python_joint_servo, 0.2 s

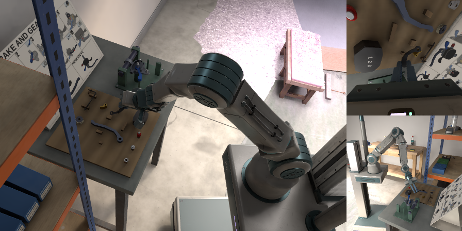R joints 0 41 -35 122 145 19 -75, 530 -297 908, 47 -40 -79, 88 12 46, 11. Torso joints 556. Base. Camera 512 424 1861, -14 -58 -80, -99 4 14
arm.servo_j([0.005, 0.724, -0.619, 2.130, 2.537, 0.326, -1.310])
arm.gripper.move(0.011)
torso.move(0.556)
base.move(0.000, 0.000, 0.000)

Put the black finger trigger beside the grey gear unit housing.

arm.servo_j([0.007, 0.713, -0.616, 2.131, 2.530, 0.317, -1.309])
arm.gripper.move(0.000)
torso.move(0.555)
